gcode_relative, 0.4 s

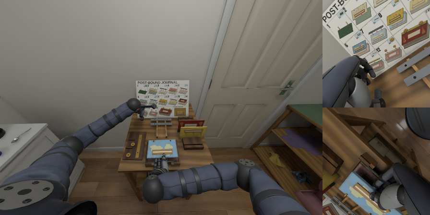R 396 101 78, 94 29 -20, -13 -26 -96, 0, tips 15 39 124, 20 53 126, 3 52 124, -13 50 122, -27 49 109. L 612 324 105, 5 1 -100, -94 -34 -5, 15, tips 17 -26 106, 17 -68 108, 6 -43 74, -10 -40 66, -21 -39 59. Base. Camera 131 28 631, 74 25 -63, 32 -95 0

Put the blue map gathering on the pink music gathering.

T1 G91 G1 X1.1 Y0.4 Z-2.5 A-1.2 B3.9 C0.0 S0.0
T1 M100 (ring) 0.0 -1.2 -0.1
T2 G91 G1 X31.1 Y-84.5 Z-19.3 A-0.1 B0.1 C0.0 S15.6
